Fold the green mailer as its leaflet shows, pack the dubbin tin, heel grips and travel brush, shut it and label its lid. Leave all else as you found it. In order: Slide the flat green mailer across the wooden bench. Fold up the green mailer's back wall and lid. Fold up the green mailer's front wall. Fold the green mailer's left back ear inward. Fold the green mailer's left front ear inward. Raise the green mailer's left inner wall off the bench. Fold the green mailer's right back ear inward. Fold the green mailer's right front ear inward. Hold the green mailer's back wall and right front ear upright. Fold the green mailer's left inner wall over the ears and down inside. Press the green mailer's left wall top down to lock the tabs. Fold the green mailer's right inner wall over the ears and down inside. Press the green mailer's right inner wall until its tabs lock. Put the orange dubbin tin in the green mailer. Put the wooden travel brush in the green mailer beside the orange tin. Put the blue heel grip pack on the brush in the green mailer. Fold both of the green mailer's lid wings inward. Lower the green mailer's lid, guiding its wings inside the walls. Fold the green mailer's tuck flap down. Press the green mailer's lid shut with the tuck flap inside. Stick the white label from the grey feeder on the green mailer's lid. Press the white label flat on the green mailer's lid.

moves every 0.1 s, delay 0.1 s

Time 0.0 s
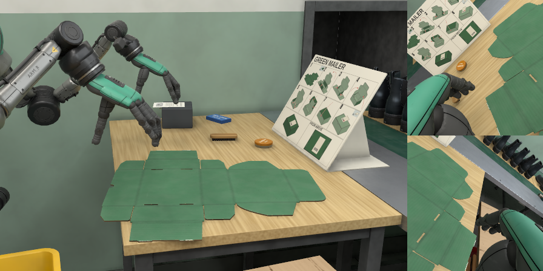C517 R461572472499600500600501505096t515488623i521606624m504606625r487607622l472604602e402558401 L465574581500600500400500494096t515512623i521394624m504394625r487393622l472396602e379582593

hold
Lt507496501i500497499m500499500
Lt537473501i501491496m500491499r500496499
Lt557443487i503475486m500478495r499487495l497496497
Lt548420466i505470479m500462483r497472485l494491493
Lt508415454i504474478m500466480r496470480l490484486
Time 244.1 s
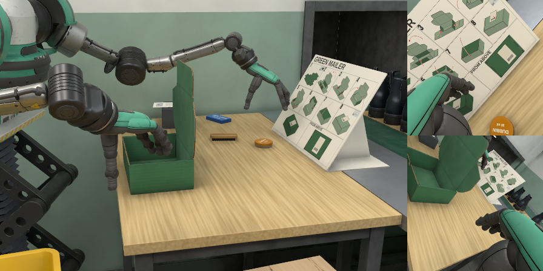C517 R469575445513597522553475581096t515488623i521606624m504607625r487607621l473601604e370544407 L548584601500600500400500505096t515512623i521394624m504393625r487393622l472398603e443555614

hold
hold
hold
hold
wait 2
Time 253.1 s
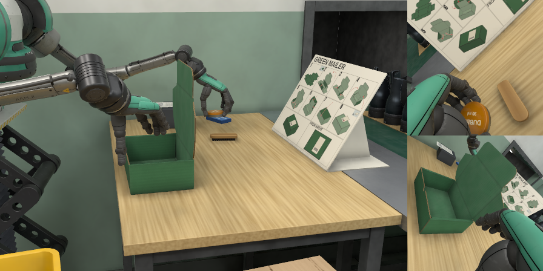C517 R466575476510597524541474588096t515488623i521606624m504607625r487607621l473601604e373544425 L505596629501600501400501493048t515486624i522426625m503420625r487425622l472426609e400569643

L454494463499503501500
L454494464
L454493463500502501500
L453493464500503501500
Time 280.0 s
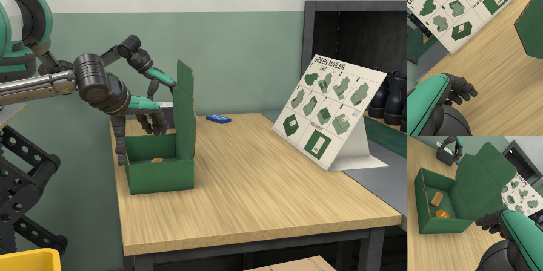C517 R466575476510597523541474587096t515488623i521606624m504607625r487607621l473601604e373544425 L470588618500600499402500481076t514499625i521408626m504408626r487407621l473408608e378571653

L540502545501483500500
L540504545501485499500
L539505546501487499500
L538506547501488499500
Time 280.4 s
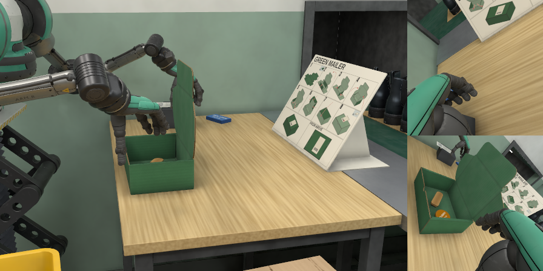C517 R466575476510597523541475588096t515488623i521606624m504607625r487607621l473601604e373544425 L487589638499600499410499457076t514499625i521408626m504408626r487407621l473408608e388570651

L537506548501490499500
L536507548501491499500
L534508549501492500500
L532509549501494500500
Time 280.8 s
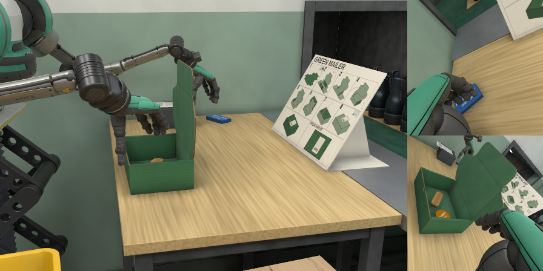C517 R466575476510597523541475588096t515488623i521606624m504607625r487607621l473601604e373544425 L504592661500600499419499442076t514499625i521408626m504408626r487407621l473408608e403563648

L530508548501495499500
L527507544502496499500
L517504528502498499500
hold
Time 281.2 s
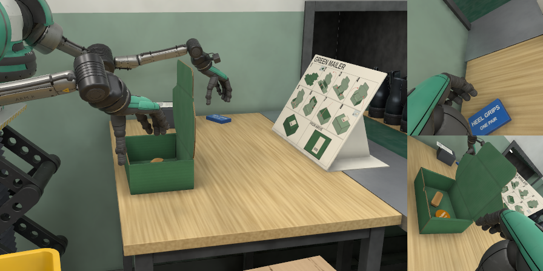C517 R466575476510597523541475588096t515488623i521606624m504607625r487607621l473601604e373544425 L514595679499600499423498437076t514499625i521408626m504408626r487407621l473408608e413554645

L501500500
hold
hold
hold
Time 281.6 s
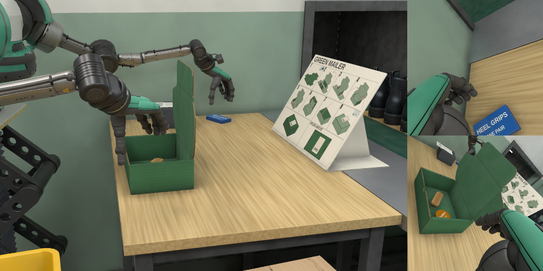C517 R466575476510597523541475588096t515488623i521606624m504607625r487607621l473601604e373544425 L516596681500600500423500436076t514499625i521408626m504408626r487407621l473408608e415552644

hold
L500500499
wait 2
L500500500
hold
L499507500t501497500i500504500m500505500r500505500l500502501
L498520500
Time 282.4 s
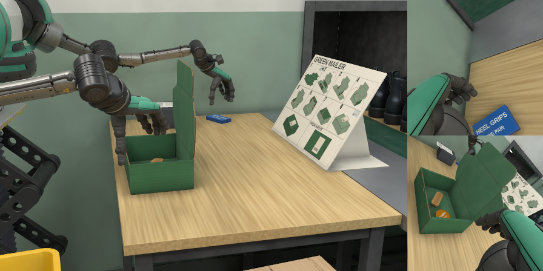C517 R466575476510597523541475588096t515488623i521606624m504607625r487607621l473601604e373544425 L516596681500600500423500436076t514499625i521408626m504408626r487407621l473408608e415553644

L497531500
L498533500t500497500
L499528500t500500499
L500522500t500495500i500503500m500502500
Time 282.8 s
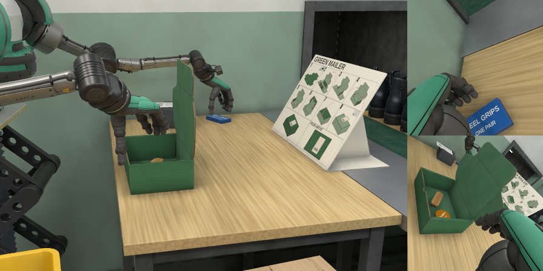C517 R466575476510597523541475588096t515488623i521606624m504607625r487607621l473601604e373544425 L515607681500600500423500436069t515496625i521412626m504412626r487412621l473410609e415555642

L500514500t500501500i500499500m500500499
Lt500499500i501500500
Lm500499500
hold
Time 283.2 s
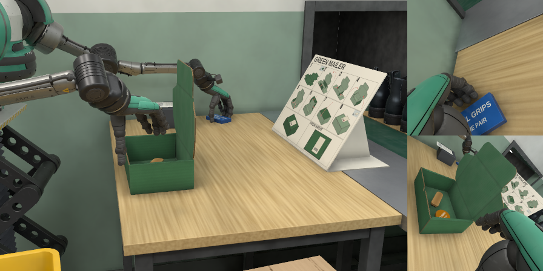C517 R466575476510597524541474588096t515488623i521606624m504607625r487607621l473601604e373544425 L515613681500600500423500436066t515494625i521413626m504413625r487412621l473410609e416555641

Li500499500
Lt500495500i500504500m500505500r500505500l500504500
hold
Lt500495500i500504500m500505500r500505500l500504500
Lt500495500i500505500m500505500r500505500l500505500
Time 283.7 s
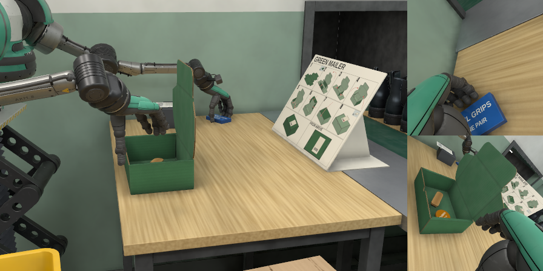C517 R466575476510597523541474588096t515488623i521606624m504607625r487607621l473601604e373544425 L516613681500600500423501436061t515491624i521415626m504416625r487416621l473414609e416555641

Lt500495500m500505500r500505500l500505500
Li500505500m500505500r500505500l500505500
Lt500496500i500505500m500505500r500505500l500505500
Lt500496500i500505500m500505500r500505500l500505500
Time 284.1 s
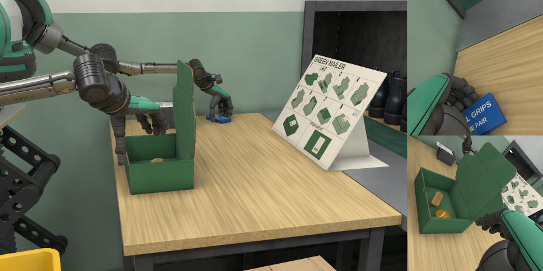C517 R466575476510597523541475588096t515488623i521606624m504607625r487607621l473601604e373544425 L516613681500600500423500436052t515488624i521418626m504422625r487422621l473420609e416555641

Lt499500500i500505500m500499500r500505500l500505500
Li500505500m500499500r500505500l500505500
Li500505500r500499500l500505500
Li500506500r500499500l500505500
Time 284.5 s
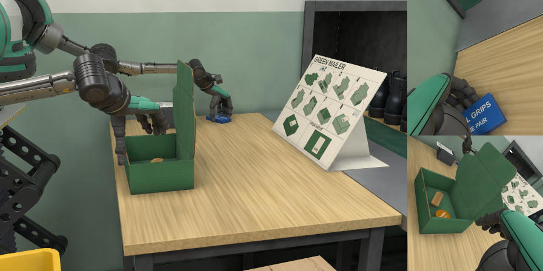C517 R466575476510597523541475588096t515488623i521606624m504607625r487607621l473601604e373544425 L516613681501600500423501436050t515488624i521421626m504424625r487427622l473426609e416555641

Lt500499500l500505500
Li500506500l500505500
Li500506500l500505500
Lt500496500i500502499l500495500
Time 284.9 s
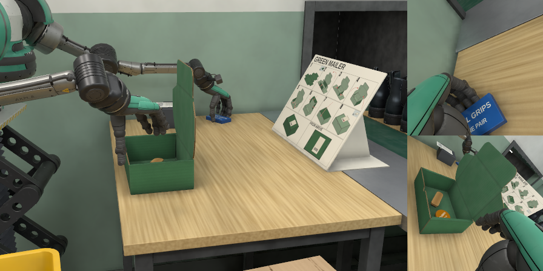C517 R466575476510597523541475588096t515488623i521606624m504607625r487607621l473601604e373544425 L516613681501600500423501436049t515488625i521424626m504424625r487425622l473433609e416555641

Lt501491500i500504499m500502500r500501500l500494500
Lt501487499i500506499m500503500
Lt501486498i500508499m500503499r500502500
Li500509499m500504499
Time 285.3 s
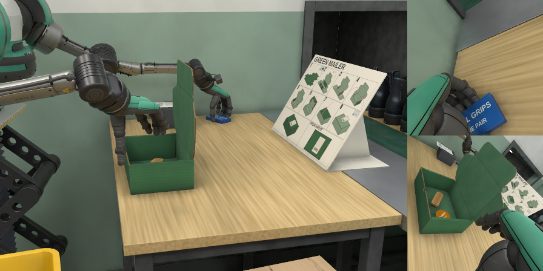C517 R466575476510597523541474588096t515488623i521606624m504607625r487607621l473601604e373544425 L516613681500600500423501436046t515486625i521425626m504425625r487425622l473429609e416555641

Lr500503499l500501500
hold
hold
hold
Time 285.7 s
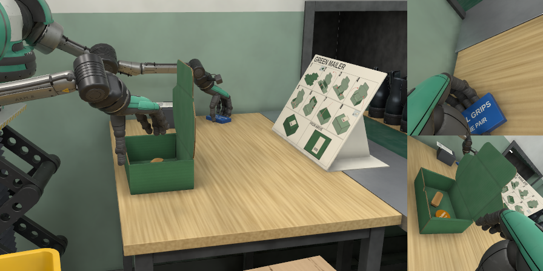C517 R466575476510597523541475588096t515488623i521606624m504607625r487607621l473601604e373544425 L516613681501600500423501436045t515485624i521425626m504425625r487426621l472429609e416555641

L499494500
L499480500
L500468501
L500464500
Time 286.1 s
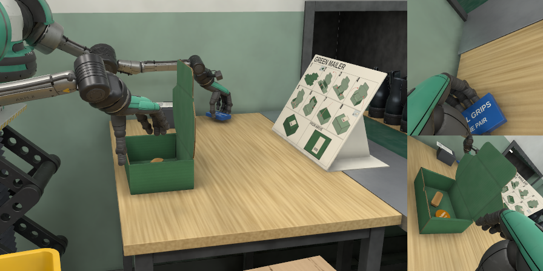C517 R466575476510597523541475588096t515488623i521606624m504607625r487607621l473601604e373544425 L516608681500600500423500436045t515486624i521426626m504426625r487426621l472429609e415555642

L499471500t499487498r501501500e498493508
L499485500
hold
hold
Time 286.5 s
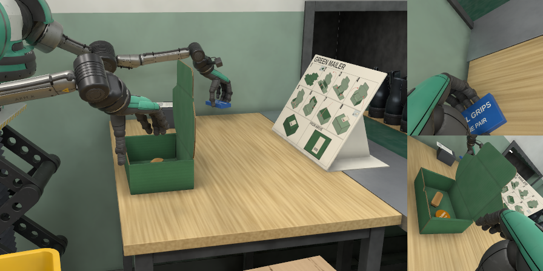C517 R466575476510597523541475588096t515488623i521606624m504607625r487607621l473601604e373544425 L515598681500600500423500436045t514486624i521426626m504426625r488426621l472429609e414553645

hold
L487491485500503500500
L473483469500507500500
L464481461499509500500
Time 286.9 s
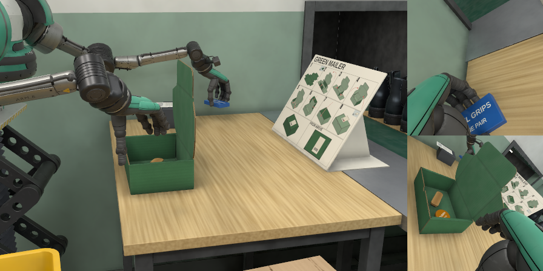C517 R466575476510597523541475588096t515488623i521606624m504607625r487607621l473601604e373544425 L512596677500600500421500439045t514486624i521426626m504426625r488426621l472430609e411555646

L462482459499510500500
L461484457499509501500t501487499
L461486456499508501500
L461488456499508501500
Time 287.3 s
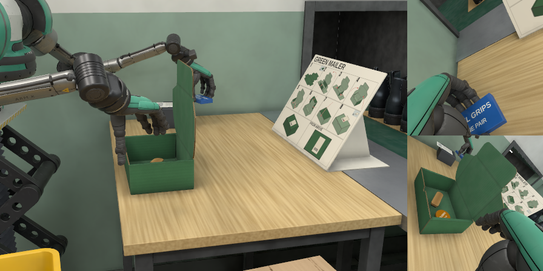C517 R466575476510597523541475588096t515488623i521606624m504607625r487607621l473601604e373544425 L494588657501600501413501451045t515486624i521426626m504426625r488426621l472430609e392565653

L461490455499507501500
L462493454499506501500e477505506
L464495453499506501500
L466497451499506501500
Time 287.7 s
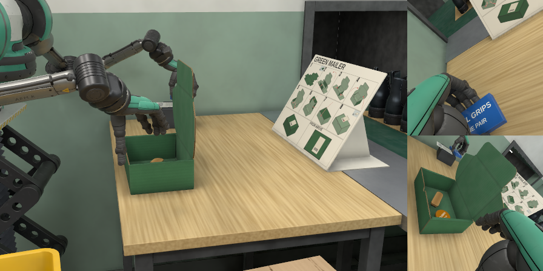C517 R466575476510597523541475588096t515488623i521606624m504607625r487607621l473601604e373544425 L481585640501600500409501458045t515486624i521426626m504426625r488426621l472430609e384567655

L468499449499505501500
L471501447500505501500
L474502445500505500500
L479503444499505500500
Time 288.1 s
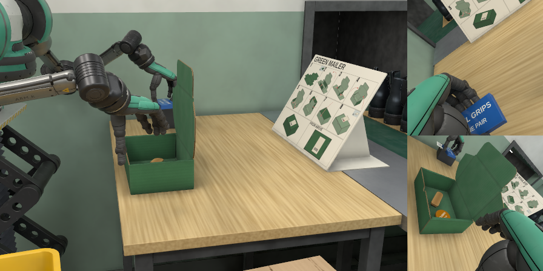C517 R466575476510597523541475588096t515488623i521606624m504607625r487607621l473601604e373544425 L468585619500600501406501465045t515486624i521426626m504426625r488426621l472430609e379571653

L483504443499505501500
L488504442500506501500
L493504441500506500500
L497504441499506500500
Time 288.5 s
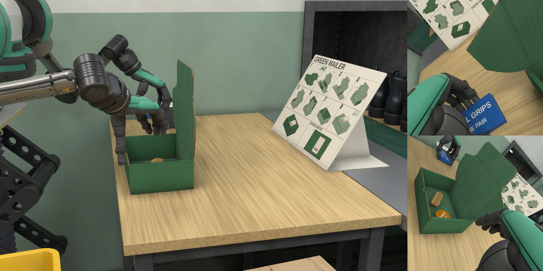C517 R466575476510597523541475588096t515488623i521606624m504607625r487607621l473601604e373544425 L461587594500600501404500473045t515486624i521426626m504426625r488426621l472430609e384577644

L500504441499507500500
L503504441500508500500e526504465
L506504441500508500500t502486498r499501500e526501463
L509503442500508500500e525499461
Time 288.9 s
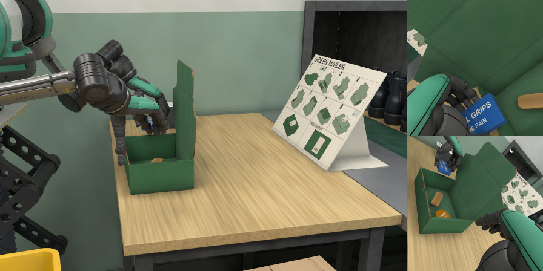C517 R466575476510597523541475588096t515488623i521606624m504607625r487607621l473601604e373544425 L462589569500600500402500483045t515486624i521426626m504426625r488426621l472430609e394580629

L512501442499508500500e523497460
L514501443499508500500e522494460
L515501445499508499500e519491462
L511513462499506499500
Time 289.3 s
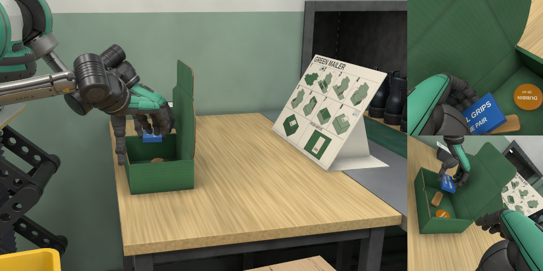C517 R466575476510597523541475588096t515488623i521606624m504607625r487607621l473601604e373544425 L468590545499600500400499494045t516485624i521426626m504426625r487426622l472430609e405579612

L505528485
L501536499
L500533502t500487498i499509498m501503499r500502500
L500525501500500500500
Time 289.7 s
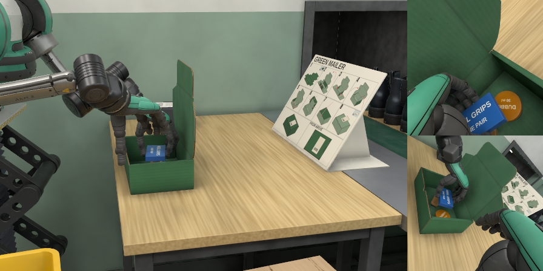C517 R466575476510597523541475588096t515488623i521606624m504607625r487607621l473601604e373544425 L470603538500600500400500498045t516485624i521426626m504426625r487426622l472430609e404580607

L500517501
L499509501
hold
hold
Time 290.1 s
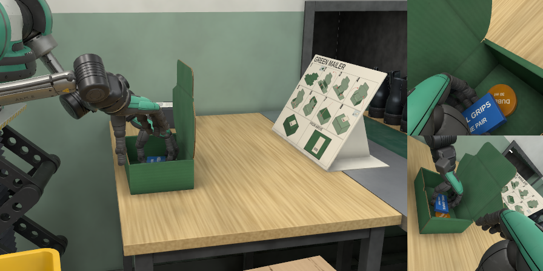C517 R466575476510597523541475588096t515488623i521606624m504607625r487607621l473601604e373544425 L470608538500600500400500498045t515486624i521426625m504426625r487426622l472430609e402581608

hold
Lt499488499i500507499m500502500
Lt500495500i500503500m500501500r500501500
Lt500501500i500499500m500499500r500499500
Li500499500l500499500
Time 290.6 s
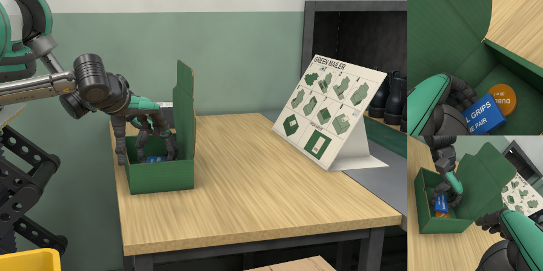C517 R466575476510597523541475588096t515488623i521606624m504607625r487607621l473601604e373544425 L470608538500600500400500498046t515486624i521426626m504425625r487426622l472430609e402581608

Lt500501500i500498500m500498500r500498500l500497500
Lt500502500i500498500m500498500r500497500l500496500
Lt500504500i500495500m500495500r500495500l500494500
Lt500507500i500491500m500491500r500489500l500488500
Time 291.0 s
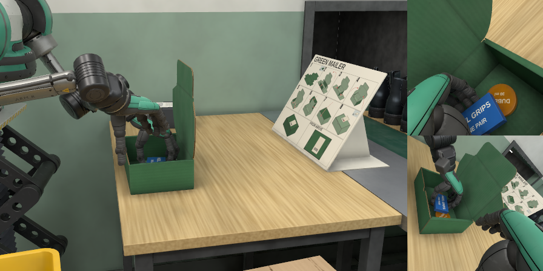C517 R466575476510597523541475588096t515488623i521606624m504607625r487607621l473601604e373544425 L470608538500600500400500498050t515488624i521423626m504423625r487424622l472427609e402581608

Lt500504500m500492500l501488500
Lt500501500
Lr501498500
L500496500l499498500
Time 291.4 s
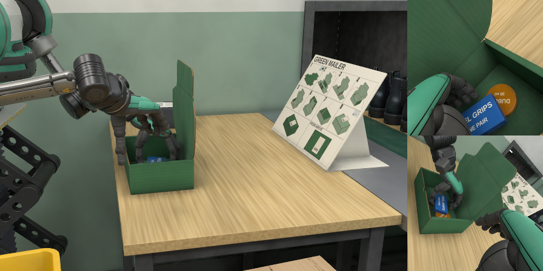C517 R466575476510597523541475588096t515488623i521606624m504607625r487607621l473601604e373544425 L470607538500600500400500498064t515493624i521415626m504414625r487414622l473413609e402581608

L500492500l499498500
L500483500
L500474500
L500466500e513492496
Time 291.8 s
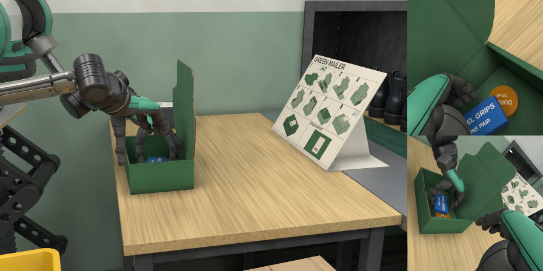C517 R466575476510597523541475588096t515488623i521606624m504607625r487607621l473601604e373544425 L470604538500600500400500498064t515493624i521414626m504414625r488413622l472411609e403580608

L500463500
L500473500
L500488500
hold
